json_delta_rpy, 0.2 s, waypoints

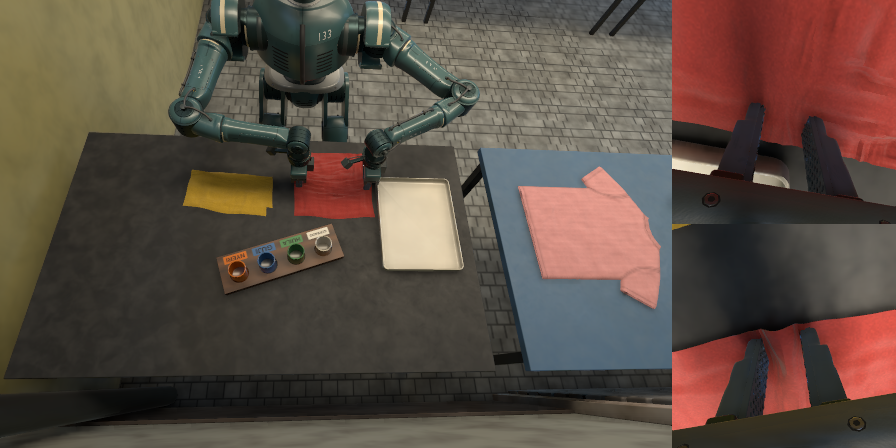R 396 -5 813, 0 -1 -100, -100 0 0, 26. L 395 218 813, 0 0 -100, -100 0 0, 29. Base. Camera 995 28 1796, -41 8 -91, 1 100 8

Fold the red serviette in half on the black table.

{"right": {"position": {"x": 1.0, "y": 0.0, "z": -4.0}, "rotation": {"roll": -0.1, "pitch": 0.0, "yaw": -0.1}, "grip": 0.20}, "left": {"position": {"x": -0.1, "y": 0.0, "z": -4.0}, "grip": 0.23}, "base": {"forward": 0.1, "left": 0.0, "turn_left": 0.0}}
